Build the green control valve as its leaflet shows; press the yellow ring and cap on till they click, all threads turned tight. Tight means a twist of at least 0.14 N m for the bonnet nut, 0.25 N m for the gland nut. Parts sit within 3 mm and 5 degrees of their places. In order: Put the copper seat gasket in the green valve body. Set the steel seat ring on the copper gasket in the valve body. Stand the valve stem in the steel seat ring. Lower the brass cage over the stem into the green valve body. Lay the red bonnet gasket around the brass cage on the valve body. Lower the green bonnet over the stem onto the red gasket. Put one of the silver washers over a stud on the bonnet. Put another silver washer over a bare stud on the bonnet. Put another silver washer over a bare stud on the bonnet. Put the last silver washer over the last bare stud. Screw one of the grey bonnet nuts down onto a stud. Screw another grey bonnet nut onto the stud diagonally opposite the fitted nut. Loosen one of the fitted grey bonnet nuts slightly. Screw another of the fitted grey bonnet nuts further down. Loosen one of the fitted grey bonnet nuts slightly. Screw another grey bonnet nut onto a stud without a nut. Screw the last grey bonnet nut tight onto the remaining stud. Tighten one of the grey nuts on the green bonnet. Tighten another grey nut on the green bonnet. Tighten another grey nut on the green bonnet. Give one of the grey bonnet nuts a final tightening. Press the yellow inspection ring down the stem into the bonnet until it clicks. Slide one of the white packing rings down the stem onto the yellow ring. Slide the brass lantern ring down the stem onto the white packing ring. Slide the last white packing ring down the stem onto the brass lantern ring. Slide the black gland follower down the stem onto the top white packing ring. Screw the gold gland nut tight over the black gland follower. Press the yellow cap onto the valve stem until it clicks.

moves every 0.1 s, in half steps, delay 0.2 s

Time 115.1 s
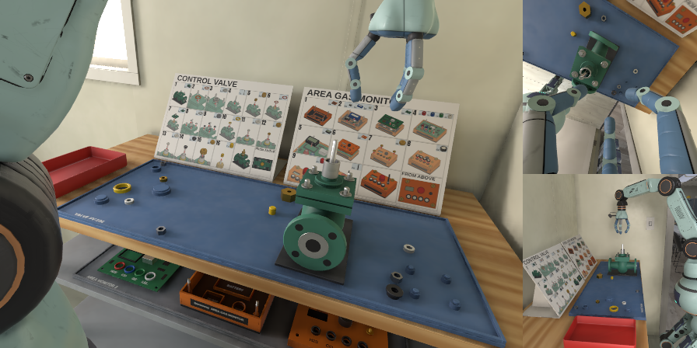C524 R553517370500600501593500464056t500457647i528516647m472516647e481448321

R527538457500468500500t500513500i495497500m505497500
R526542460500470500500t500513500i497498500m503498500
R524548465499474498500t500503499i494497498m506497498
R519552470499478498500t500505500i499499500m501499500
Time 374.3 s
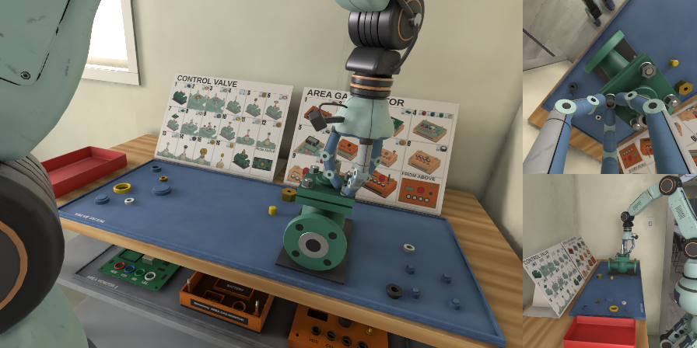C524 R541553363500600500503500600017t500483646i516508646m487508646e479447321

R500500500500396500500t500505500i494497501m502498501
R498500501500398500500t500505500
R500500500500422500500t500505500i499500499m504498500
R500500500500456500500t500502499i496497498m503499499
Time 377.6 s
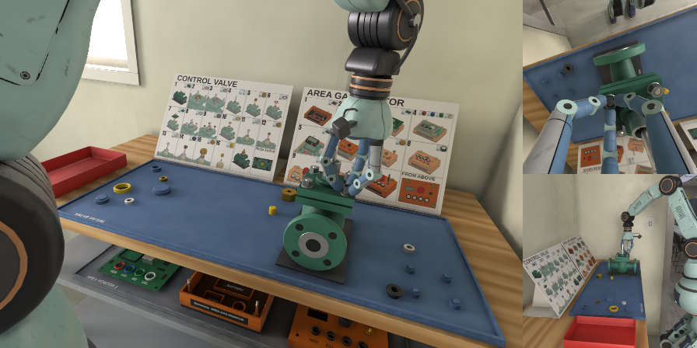C524 R541553363500600500469500595013t500486646i514508646m488507646e479447320

R500498500500536500500t500500499i500501500m499501500
R500500500500498500500t500498500i502502500m498502500
R500500500500466500500t500496500i504503500m496503500
R500500500500436500500t500494500i505504500m494504500
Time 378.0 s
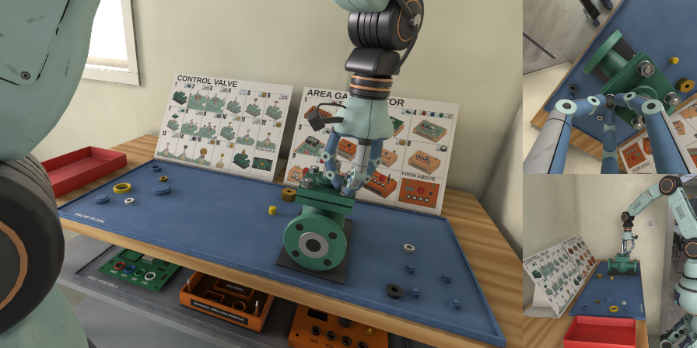C524 R541553363500600500511500599015t500484646i515508646m487507646e479447320

R500500500500412500500t500497500i502501500m497502501
R500500500502398499500t500504500i497498500m502499501
R500500500502394499500t500504501i492495501m503498501
R500500500500416500500t500504500i496498500m504497500
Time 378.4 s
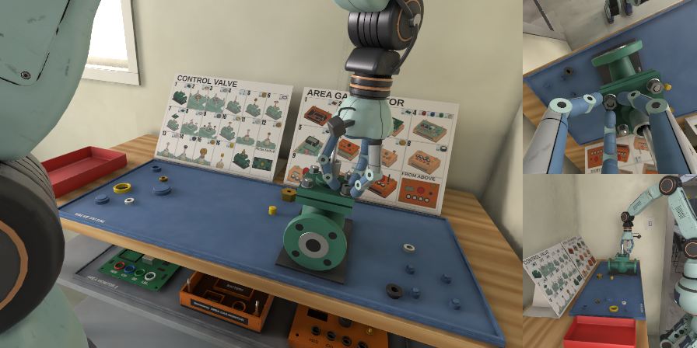C524 R541553363500600500458500591025t500480646i518510646m483510646e479447321

R500500500500448500500t500504500i500501500m504497500
R500500500500496500500t500502499i496498498m502499499
R500500500500550500500t500504498i491495496m506497497
R500500500500584500500t500506497i488492494m509495495
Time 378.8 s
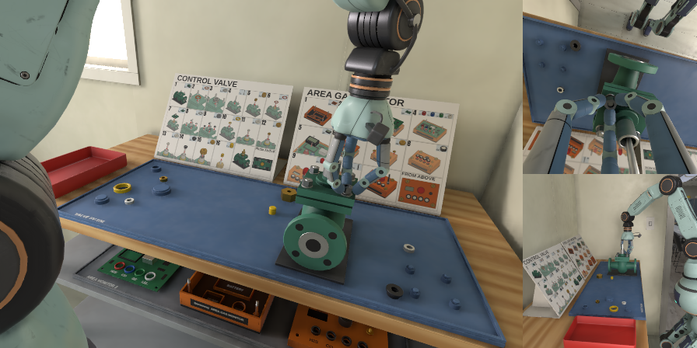C524 R541553363500600500419500558016t500485647i515509647m487507647e479447320

R500500500498600501500i488494494m509494495
R500500500498600501500t500508496i487494493m509494494
R500500500500596500500i487493493m510494494
R500498500500572500500t500504498i494497497m505498497
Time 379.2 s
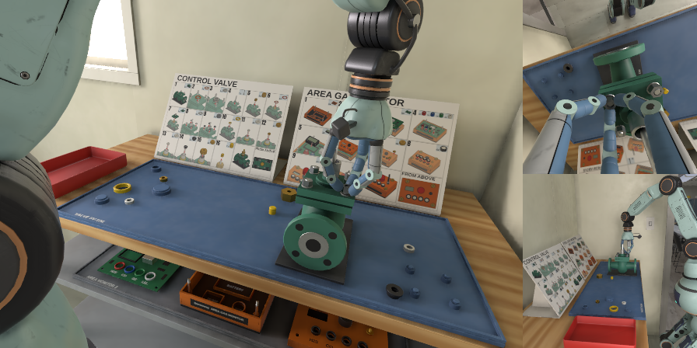C524 R541553363500600500469500595013t500486646i513507647m488506646e479447321

R501498502500536500500t500499500i501500500m500501500
R501500502500498500500t500497500i503501500m498502500
R500500500500466500500t500496500i504502500m496503500
R500500500500436500500t500494500i506504500m493504501
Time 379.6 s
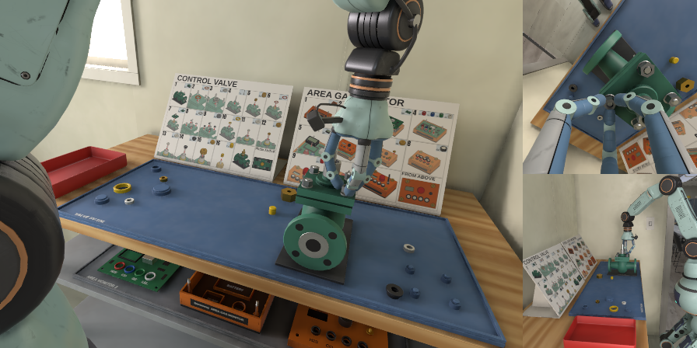C524 R541553363500600500512500599014t500485646i514507647m487507646e479447321

R500500500500410500500t500497500i502502500m497502501
R500500500500398500500t500504501i496498500m503498501
R500500500502396499500t500508500i496498500m504498500
R500500500502416499500t500505500i496498500m505497500
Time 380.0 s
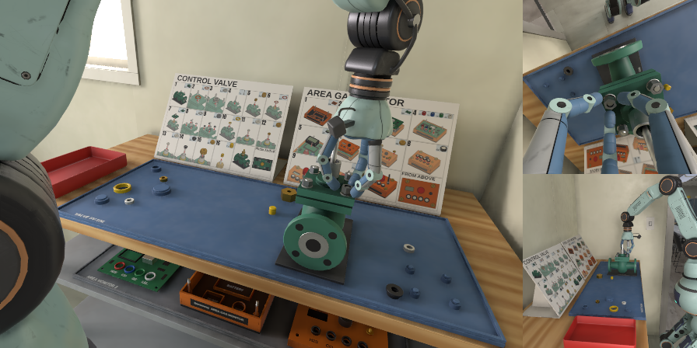C524 R541553363500600500467500594026t500479646i519510647m482510646e479447321

R500500500500448500500t500501499i499499499m502499499
R500500500500496500500t500504498i494496497m506497497
R500500500500550500500t500507496i489494494m510495494
R500500500500584500500i490495495m508495495
